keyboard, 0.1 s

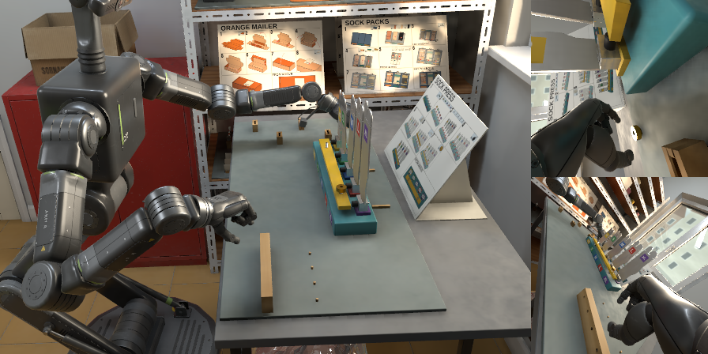R -75 655 953, 40 89 21, 56 -42 71, 22, tips 15 21 124, 15 73 126, 6 43 74, -10 40 66, -22 39 59. L 299 756 1667, 63 67 39, -52 0 85, 35, tips 15 -12 124, 15 -81 125, 6 -44 74, -10 -40 66, -22 -39 59. Base. Camera 807, -2 48 87, 100 4 0

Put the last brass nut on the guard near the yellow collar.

L> a1 f6 x15 thumb 0 -4 0 index 0 4 0
